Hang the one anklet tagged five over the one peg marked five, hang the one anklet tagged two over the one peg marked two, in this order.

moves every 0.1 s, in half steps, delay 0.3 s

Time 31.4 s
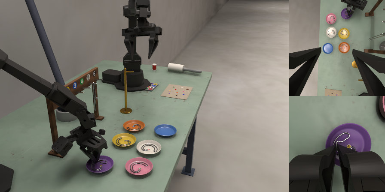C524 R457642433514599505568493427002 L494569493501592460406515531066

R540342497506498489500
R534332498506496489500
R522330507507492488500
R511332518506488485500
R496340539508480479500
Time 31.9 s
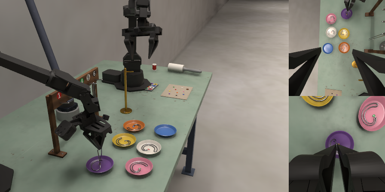C524 R462625432515599505569494428002 L494569493501592460406515531066

R481352563511472476500
R468366581513462480500
R460382587517458487500
R453406580520456497500
R447426568522458504500
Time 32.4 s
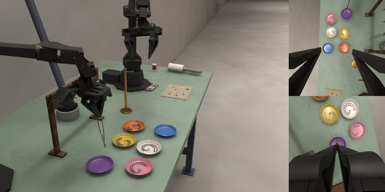C524 R462598438522597511577490436002 L494569493501592460406515531066

R442452552521464508500
R440470540523470509500
R450480528520478507500
R460488517515486506500
hold
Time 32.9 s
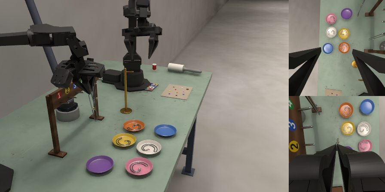C524 R452587452513595527592499460002 L494569493501592460406515531066

hold
hold
hold
hold
hold
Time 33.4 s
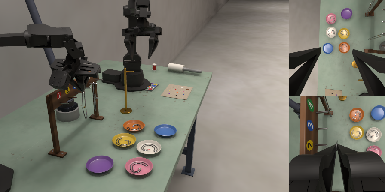C524 R447587455506594534595506468002 L494569493501592460406515531066

hold
hold
hold
hold
hold
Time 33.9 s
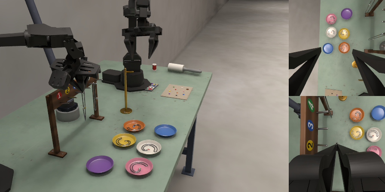C524 R447587455505594534595506468002 L494569493501592460406515531066

hold
hold
hold
hold
hold
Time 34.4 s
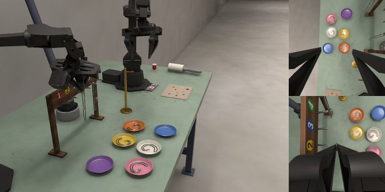C524 R447587455505594534595506468002 L494569493501592460406515531066

hold
hold
hold
hold
hold
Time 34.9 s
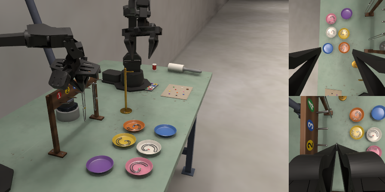C524 R447587455505594534595506468002 L494569493501592460406515531066

hold
hold
hold
hold
hold
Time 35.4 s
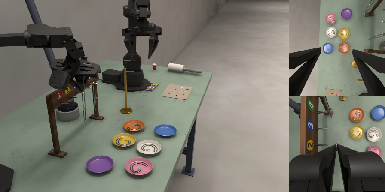C524 R447587455505594534595506468002 L494569493501592460406515531066

hold
hold
hold
hold
hold
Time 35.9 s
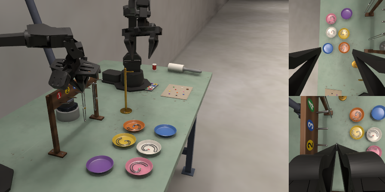C524 R447587455505594534595506468002 L494569493501592460406515531066

hold
hold
hold
hold
hold
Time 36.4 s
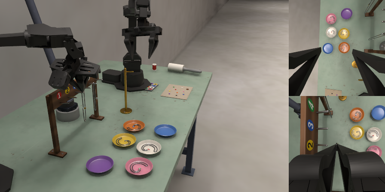C524 R447587455505594534595506468002 L494569493501592460406515531066

hold
hold
hold
hold
hold
